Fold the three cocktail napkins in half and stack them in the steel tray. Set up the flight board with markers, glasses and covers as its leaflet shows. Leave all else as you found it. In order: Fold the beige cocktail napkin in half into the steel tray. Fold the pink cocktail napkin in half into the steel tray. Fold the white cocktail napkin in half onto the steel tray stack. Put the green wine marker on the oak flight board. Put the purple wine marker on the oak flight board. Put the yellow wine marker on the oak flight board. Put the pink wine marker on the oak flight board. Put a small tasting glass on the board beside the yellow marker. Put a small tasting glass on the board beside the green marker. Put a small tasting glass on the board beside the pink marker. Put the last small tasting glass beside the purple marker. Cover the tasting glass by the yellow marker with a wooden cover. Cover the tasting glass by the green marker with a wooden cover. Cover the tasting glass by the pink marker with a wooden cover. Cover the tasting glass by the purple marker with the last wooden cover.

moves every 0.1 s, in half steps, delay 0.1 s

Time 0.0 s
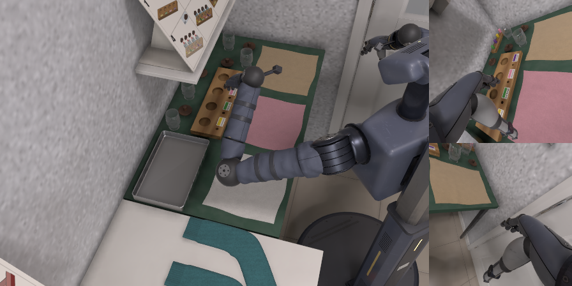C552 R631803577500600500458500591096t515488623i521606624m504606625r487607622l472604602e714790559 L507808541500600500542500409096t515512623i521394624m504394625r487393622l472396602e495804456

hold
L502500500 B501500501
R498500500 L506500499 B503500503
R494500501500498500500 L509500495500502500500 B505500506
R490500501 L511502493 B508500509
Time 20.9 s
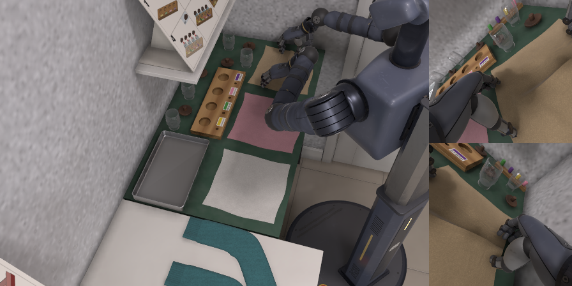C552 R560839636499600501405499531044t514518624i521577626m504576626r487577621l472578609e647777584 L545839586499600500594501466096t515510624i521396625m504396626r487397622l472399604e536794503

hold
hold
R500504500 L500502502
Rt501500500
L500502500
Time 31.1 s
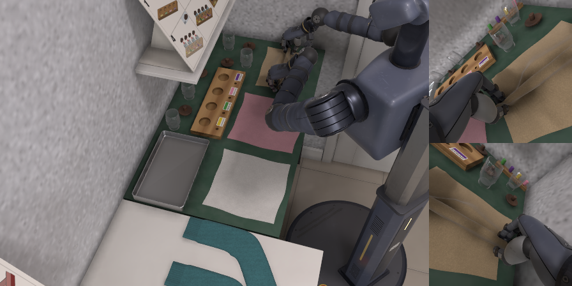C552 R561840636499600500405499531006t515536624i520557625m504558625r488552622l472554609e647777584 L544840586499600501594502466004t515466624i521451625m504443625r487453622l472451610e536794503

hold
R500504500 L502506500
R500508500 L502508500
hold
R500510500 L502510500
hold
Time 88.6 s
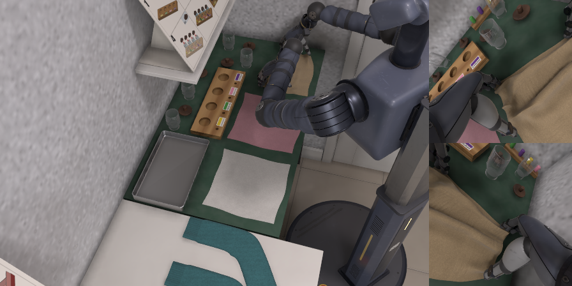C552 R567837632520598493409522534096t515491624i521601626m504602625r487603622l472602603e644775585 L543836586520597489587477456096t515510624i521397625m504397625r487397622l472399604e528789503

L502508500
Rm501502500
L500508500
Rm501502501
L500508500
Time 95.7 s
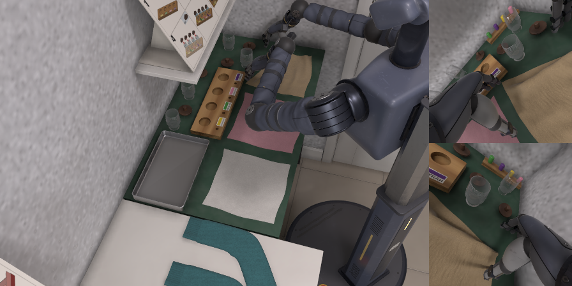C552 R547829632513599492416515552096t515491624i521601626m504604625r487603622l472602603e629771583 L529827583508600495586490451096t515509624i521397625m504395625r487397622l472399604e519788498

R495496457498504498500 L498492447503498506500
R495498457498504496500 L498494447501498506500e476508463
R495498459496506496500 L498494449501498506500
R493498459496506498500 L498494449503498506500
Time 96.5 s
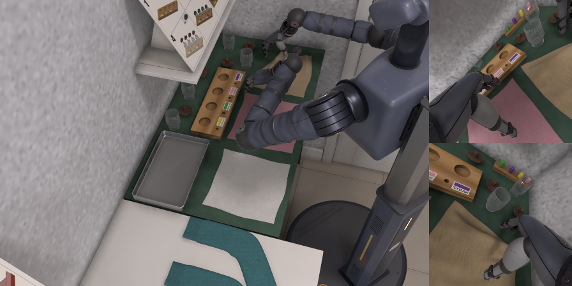C552 R544827614515598488421520558096t515491624i521601626m504604625r487603622l472602603e632776581 L528823561498600500589502454096t515509624i521397625m504397625r487397622l472399604e511792482

R494502461496506496500 L498494447503498506500
R494508463498504498500 L500494450501498506500
R495518469498502498500 L503496458502498504500
R500528484498502500500 L507498471
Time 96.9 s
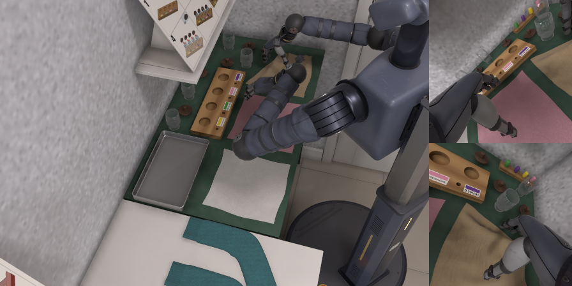C552 R543828606517598486423522560096t515491624i521601626m504604625r487603622l472602603e632777580 L527822550494600503589507456096t515509624i521397625m504397625r487397622l472399604e509794473

R503530494 L508500483e495498491
R502526500 L505500489
R500516500 L503500494
hold
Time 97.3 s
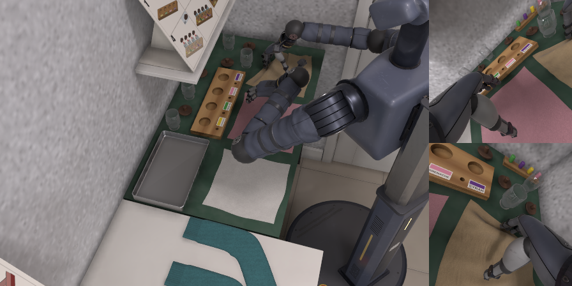C552 R543834604517597485424523561096t515491624i521601626m504604625r487603622l472602603e632780579 L528822546493600503589507456096t515509624i521397625m504397625r487397622l472399604e508794470

hold
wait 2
L500500500
R500502500
R500506500502500500500
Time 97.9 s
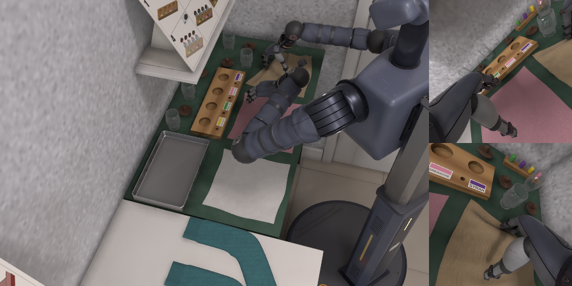C552 R543834604517597485424523561096t515491624i521601626m504604625r487603622l472602603e632780578 L529822546493600503589507456096t515509624i521397625m504397625r487397622l472399604e508794470

R498510500
R494512501502500500500
R496514502
R498518500502500502500
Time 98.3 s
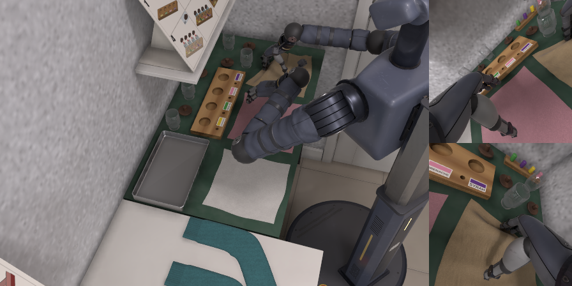C552 R542836604517598487424522561096t515491624i521601626m504604625r487603622l472602603e632781578 L529822546493600503589507456096t515509624i521397625m504397625r487397622l472399604e508794470

R500518498
R504518496m500501501
Rm501501501
R502514498i500502499m501501502
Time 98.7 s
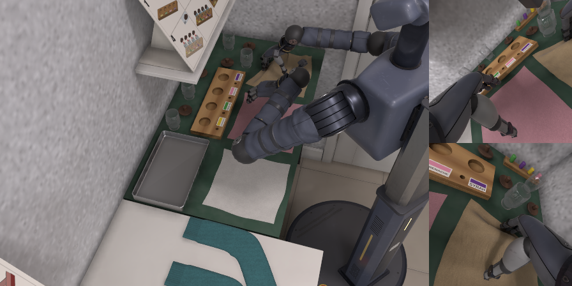C552 R542837604515598489423518561096t515491624i521602626m503603624r487603622l472602603e632782577 L529822546493600503589507456096t515509624i521397625m504397625r487397622l472399604e508794470

R502514498496500496500
R502512498i500503499m501502502
R504512498i500503499m501503501
hold
Rm501504500
R502512498
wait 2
Rm502505500
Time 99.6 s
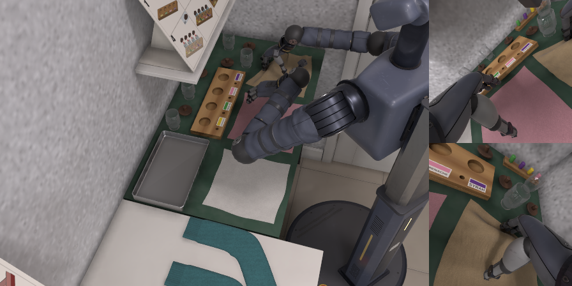C552 R542837605515598489424519562095t515491624i521600626m504602625r487603622l472602603e632782577 L529822546493600503589507456096t515509624i521397625m504397625r487397622l472399604e508794470

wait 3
R500512500m501506500
R498512502
R498512502
R496512504498498498500
R493514505498498500500m501508500
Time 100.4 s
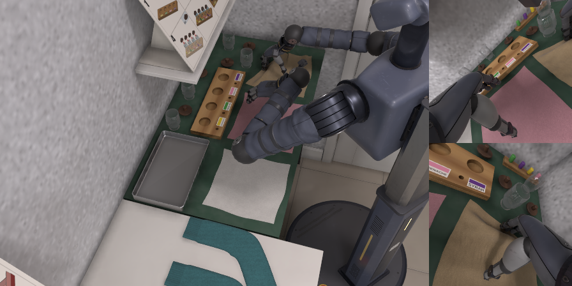C552 R542837605515598489424519562094t515491624i521601626m504601626r487603622l472602603e631781577 L529822546493600503589507456096t515509624i521397625m504397625r487397622l472399604e508794470

R493514507498498500500m501510500
R493512507m501513499
R491512507498498500500m500516498
R489514507m500518498
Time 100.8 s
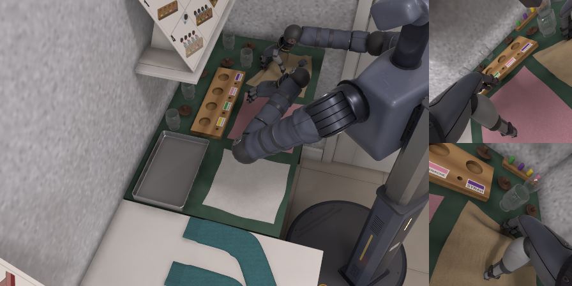C552 R541837606514598490423517561092t515491624i521601626m505595626r487603622l472602603e630781577 L529822546493600503589507456096t515509624i521397625m504397625r487397622l472399604e508794470

R491514509498498500500m500519497
R493514509m500521497
R491514509498498500500m500521497
R491512509m499521497
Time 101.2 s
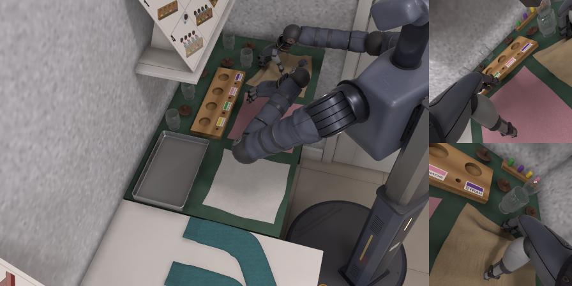C552 R539837607512599490422516561094t515491624i521601626m505598625r487603622l472602603e629781577 L529822546493600503589507456096t515509624i521397625m504397625r487397622l472399604e508794470

R491512509498498500500m499520497
R491512509m499519497
R493512509498498498500m499516497
R493512509m499514497
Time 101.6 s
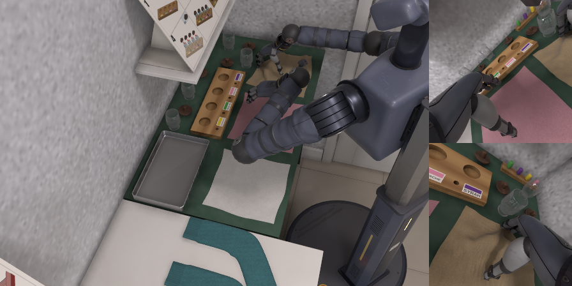C552 R537838609511599491421514560096t515491624i521601626m504606625r487603622l472602603e628780576 L529822546493600503589507456096t515509624i521397625m504397625r487397622l472399604e508794470

R495512508498500498500m499511497
R497512506m500508498
R500512504498500498500m500505499
Rm500504499
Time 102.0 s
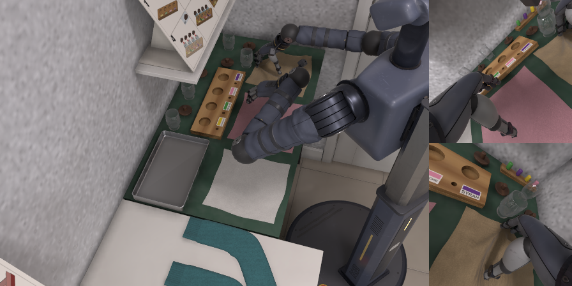C552 R536838610510599492421513560096t515491624i521601626m504611624r487603622l472602603e627780576 L529822546493600503589507456096t515509624i521397625m504397625r487397622l472399604e508794470

Rm500503500
Rm499502500
Rm499501500
R502508500m499500501
R504504498m500499501
R506498499496500498500m500497501
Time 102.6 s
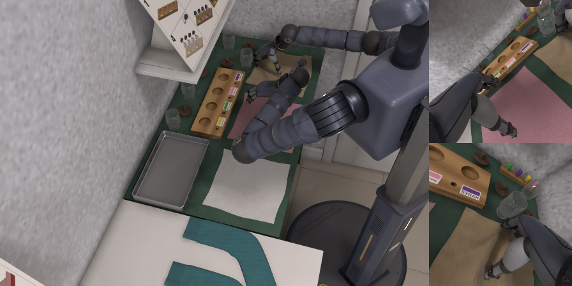C552 R536838610510599493421513559096t515491624i521601626m504610624r487603622l472602603e627780576 L529822546493600503589507456096t515509624i521397625m504397625r487397622l472399604e508794470

R508490497m500496501
R509480495498502498500m500494501
R511470495
R514470502498504498500m500497500
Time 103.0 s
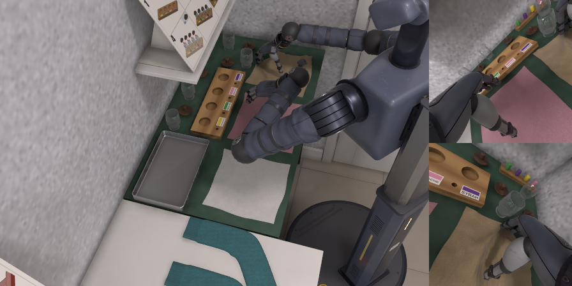C552 R537835609511599491421514560096t515491624i521601626m504605625r487603622l472602603e628780577 L529822546494600503589507456096t515509624i521397625m504397625r487397622l472399604e508794470

R517474508496508498500
R518480516496510496500
R518488522496510496500
R517492528496510496500
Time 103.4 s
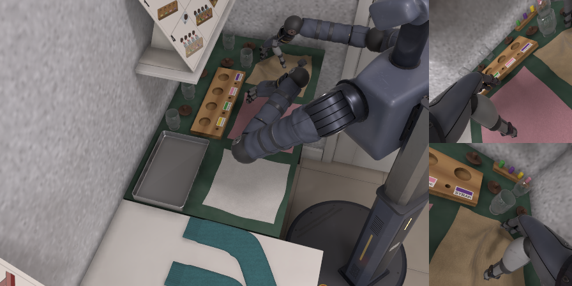C552 R541830612513599489425517564096t515491624i521601626m504603625r487603622l472602603e631778579 L529822546493600503589507456096t515509624i521397625m504397625r487397622l472399604e508794470

R517494530496512496500
R517498530496512496500
R517504526496510496500
R514510520496506498500
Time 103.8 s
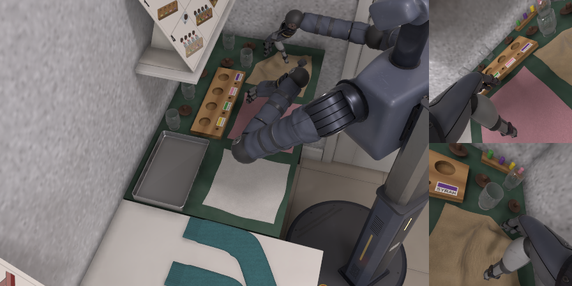C552 R545829618515598485431521569096t515491624i521601626m504603625r487603622l472602603e630776580 L529822546493600503589507456096t515509624i521397625m504397625r487397622l472399604e508794470

R509518511498504498500
R504520504
R500516500
R500508498
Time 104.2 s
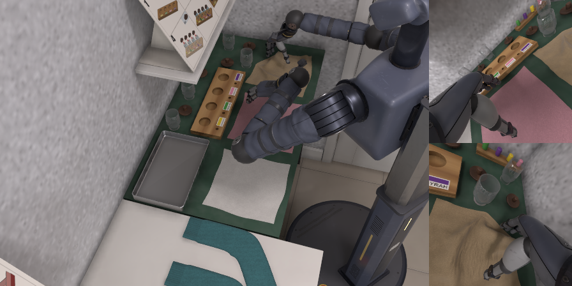C552 R546833620516597483433523571096t515491624i521601626m504603625r487603622l472602603e629776580 L529822546493600503589507456096t515509624i521397625m504397625r487397622l472399604e508794470

hold
hold
R500500500
hold
R500504500
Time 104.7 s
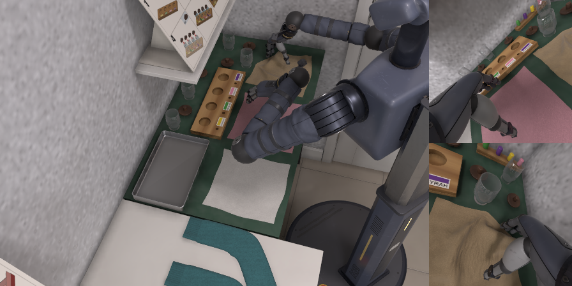C552 R546833620516597483433523571096t515491624i521601626m504603625r487603622l472602603e629777580 L529822546493600503589507456096t515509624i521397625m504397625r487397622l472399604e508794470

R500508498
R500514498502500502500
R500516498
R500518498
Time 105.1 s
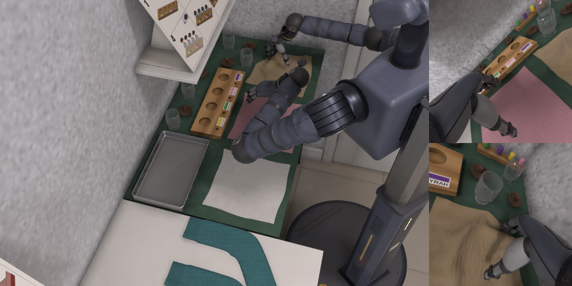C552 R546835619515598484433522571096t515491624i521601626m504603625r487603622l472602603e630777579 L529822546493600503589507456096t515509624i521397625m504397625r487397622l472399604e508794470

R498516498502500500500
R500518496502500500500
Rm501502500
hold
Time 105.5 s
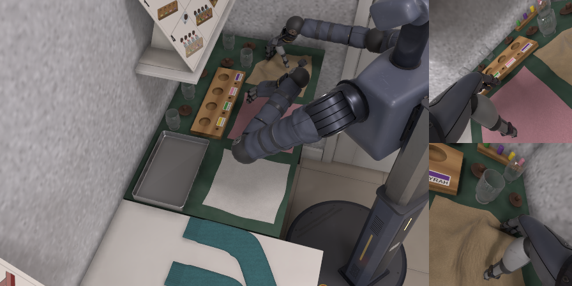C552 R546837619513598486433519572095t515491624i521601626m503602625r487603622l472602603e630779578 L529822546493600503589507456096t515509624i521397625m504397625r487397622l472399604e508794470

R500514498m502502501
Ri500502499m502503501
Ri500503499
R502512496m503504501
R500510496i500504499m503505501
Ri500502499
hold
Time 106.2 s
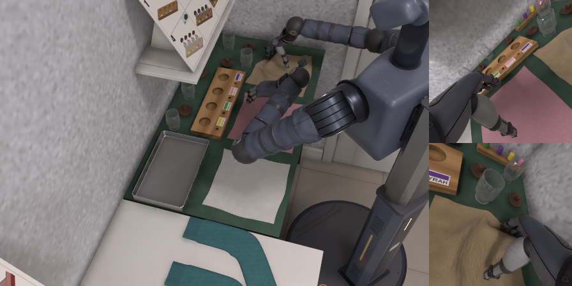C552 R546837619513598487433519572096t515491624i521603625m503602625r487603622l472602603e630779578 L529822546493600503589507456096t515509624i521397625m504397625r487397622l472399604e508794470

Rm503505500
Rm503506500
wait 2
R498510498m503506500
R498510498496498500500
R496510500
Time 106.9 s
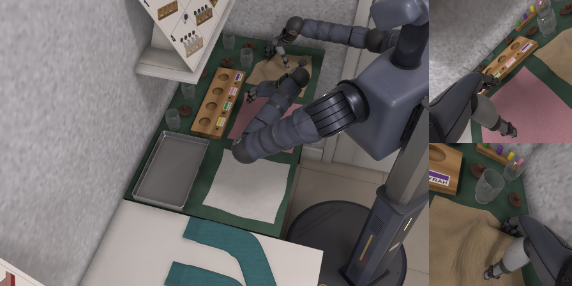C552 R546837620513598487433519572096t515491624i521604625m504602626r487603622l472602603e630779578 L529822546493600503589507456096t515509624i521397625m504397625r487397622l472399604e508794470

R494512501496496500500m503507500
R492512501
R490512503498496500500m502510499
R488512503498494500500m502512499
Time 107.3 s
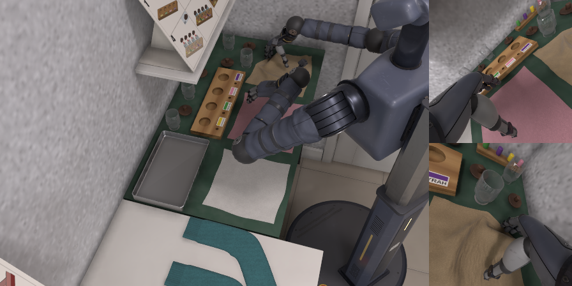C552 R545837620513598487432518572095t515491624i521604625m504599626r487603622l472602603e630779578 L529822546493600503589507456096t515509624i521397625m504397625r487397622l472399604e508794470

R485510504498494500500m502513498
R487510505m502514498 L498502502
R489510507498496500500m502514498
R491510507498496500500m502514498
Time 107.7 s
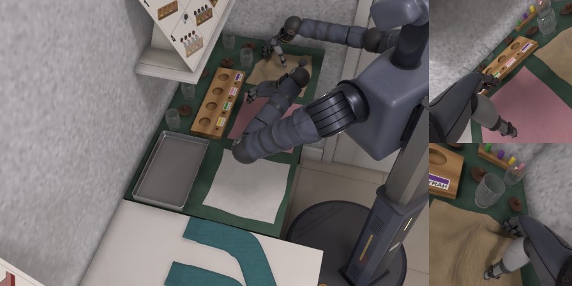C552 R543837621512599488431517570096t515491624i521604625m505601626r487603622l472602603e627778578 L529822546493600503589507456096t515509624i521397625m504397625r487397622l472399604e508794470

R489510507498496502500
R489512507m501513498
R491512507498496500500
R491512507498496500500
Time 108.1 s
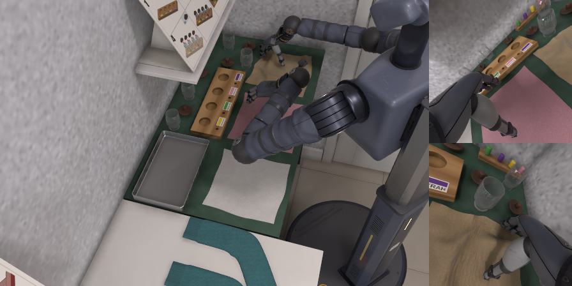C552 R541838623511599489429515569096t515491624i521604625m505604625r487603622l472602603e625777577 L529822546493600503589507456096t515509624i521397625m504397625r487397622l472399604e508794470

R489512507498496500500m500511498
R489512507498496500500
R489510509498496500500
R491510509498496500500m500511499
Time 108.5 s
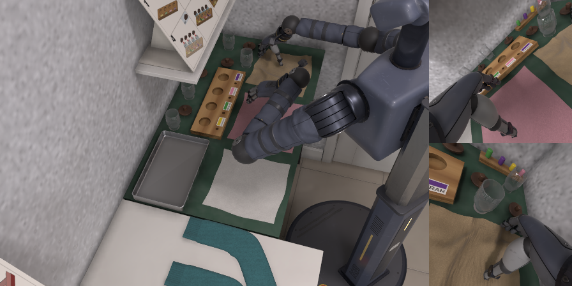C552 R539838624509599491427513567096t515491624i521604625m504604625r487603622l472602603e623776577 L529822546493600503589507456096t515509624i521397625m504397625r487397622l472399604e508794470

R491512507
R491512507498498500500
R491512507498496500500
R491512507
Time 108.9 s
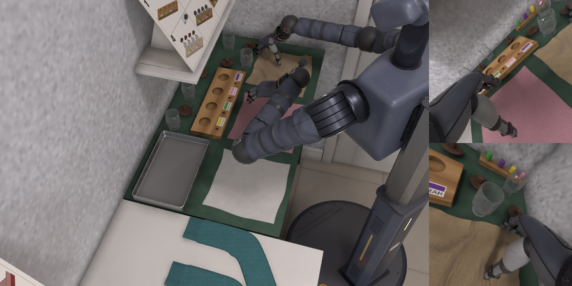C552 R537838625508599492426512566096t515491624i521604625m504604625r487603622l472602603e621775576 L529822546493600503589507456096t515509624i521397625m504397625r487397622l472399604e508794470

R491512505498498498500
R494512503498498498500
R496512504
Rm501511499
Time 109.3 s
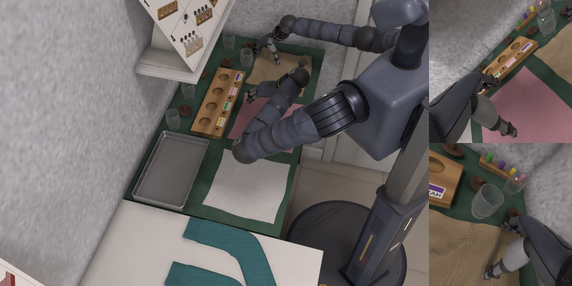C552 R536838626508599493425511565096t515491624i521604625m504603625r487603622l472602603e619774576 L529822546493600503589507456096t515509624i521397625m504397625r487397622l472399604e508794470

hold
hold
R500508500
R502504500
R504498498498498498500
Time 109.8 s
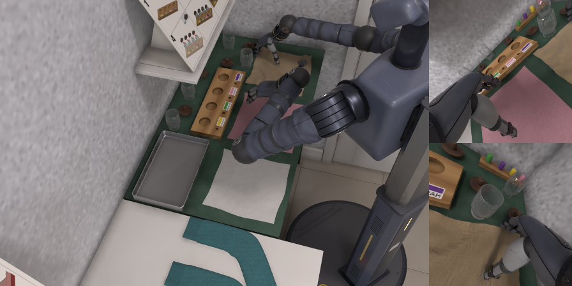C552 R535838627508599493425511565096t515491624i521604625m504605625r487603622l472602603e618774576 L529822546493600503589507456096t515509624i521397625m504397625r487397622l472399604e508794470

R506490499
R510482499496500498500m501501500
R514476500496500498500m500492501
R518476498496500498500m499490501
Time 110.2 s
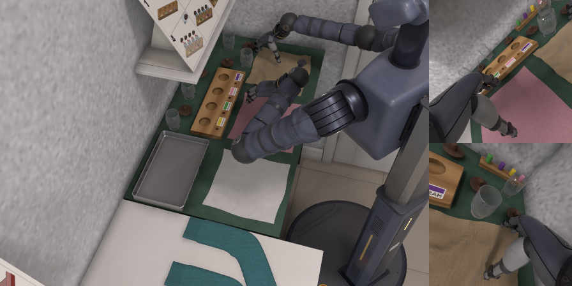C552 R537836626509599491424513564096t515491624i521604625m505613624r487603622l472602603e621774577 L528822546494600503589507456096t515509624i521397625m504397625r487397622l472399604e508794470

R518478500496500496500
R516484502
R512486501498500498500
R508490499498500498500
